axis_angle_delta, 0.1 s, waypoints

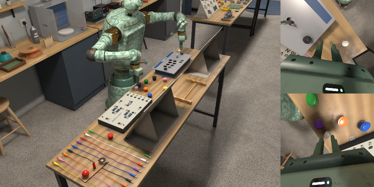R 450 -419 69, 0 1 -100, 97 -25 0, 23. L 490 215 87, -1 -1 -100, -53 85 0, 27. Base. Camera 1375 -1691 1035, -48 68 -56, 83 55 -5

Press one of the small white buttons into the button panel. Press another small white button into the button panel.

right position: -0.1 -0.3 -0.2; rotation: -0.95 0.10 -0.31 0.3
left position: -0.8 1.3 0.0; rotation: 0.01 0.02 1.00 22.0
base: 0.0 0.0 0.0
